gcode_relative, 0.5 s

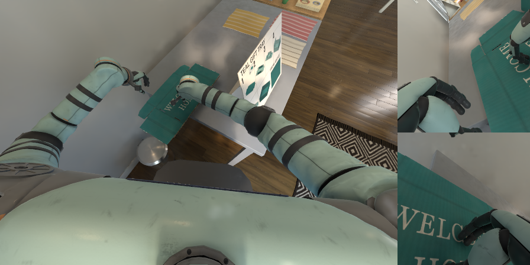R 521 143 818, 0 0 -100, 86 51 0, 37, tips 13 14 105, 17 64 105, 3 64 106. L 501 308 902, 0 0 -100, -99 12 0, 31, tips 12 -18 104, 18 -61 105, 4 -61 105. Base. Head 6 63. Camera 93 8 1399, 38 4 -92, 10 -100 -1

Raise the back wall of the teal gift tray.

T1 G91 G1 X-0.5 Y-0.2 Z-7.1 A0.0 B0.0 C0.0 S37.1
T2 G91 G1 X0.0 Y0.0 Z0.0 A0.0 B0.0 C0.0 S31.1
